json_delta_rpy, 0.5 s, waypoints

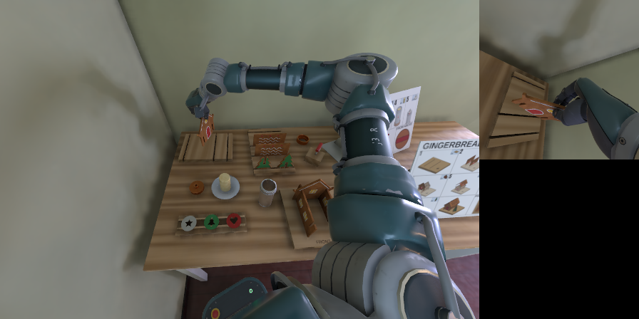R 671 -150 238, 28 -25 -93, 74 68 4, 3, tips 14 38 125, 21 54 125, 4 56 126, -10 40 66, -21 39 59. Base. Head -26 49. Camera 124 -39 599, 59 -29 -75, -44 -90 0

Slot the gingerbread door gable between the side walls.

{"arm": {"position": {"x": -15.7, "y": -15.3, "z": 12.3}, "rotation": {"roll": -0.3, "pitch": 0.7, "yaw": -3.0}, "grip": 0.01, "thumb": {"thumb_x": 1.9, "thumb_y": 18.4, "thumb_z": -6.0}, "index": {"index_x": -0.1, "index_y": -12.3, "index_z": -4.9}, "middle": {"middle_x": 1.1, "middle_y": -9.3, "middle_z": -4.1}, "ring": {"ring_x": -0.1, "ring_y": 0.1, "ring_z": -0.3}, "little": {"little_x": 0.3, "little_y": 0.0, "little_z": 0.0}}, "base": {"forward": -0.5, "left": 0.4, "turn_left": 0.0}}
